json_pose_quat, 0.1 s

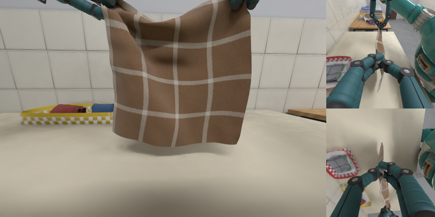R 378 -140 1065, 1 13 -99, -99 15 1, 0, tips 0 -4 146, 12 4 147, -12 3 148. L 394 73 1063, -9 -91 -41, -99 10 -1, 0, tips 0 4 145, 12 -1 147, -12 -4 148. Base. Head -3 12. Camera 185 -5 933, 98 -5 -21, -5 -100 0
{"right": {"position": [0.378, -0.140, 1.065], "rotation": [0.047, -0.651, 0.756, 0.045], "gripper": 0.000, "thumb": [0.000, -0.004, 0.146], "index": [0.012, 0.004, 0.147], "middle": [-0.012, 0.003, 0.148]}, "left": {"position": [0.394, 0.073, 1.063], "rotation": [0.401, 0.561, -0.624, 0.368], "gripper": 0.000, "thumb": [0.000, 0.004, 0.145], "index": [0.012, -0.001, 0.147], "middle": [-0.012, -0.004, 0.148]}, "base": [0.000, 0.000, 0.000], "head": [-0.051, 0.210]}

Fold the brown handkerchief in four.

{"right": {"position": [0.375, -0.139, 1.056], "thumb": [0.000, 0.010, 0.139], "index": [0.012, -0.007, 0.142], "middle": [-0.012, -0.010, 0.141]}, "left": {"position": [0.389, 0.077, 1.050], "thumb": [0.000, -0.009, 0.138], "index": [0.012, 0.010, 0.141], "middle": [-0.012, 0.009, 0.142]}}
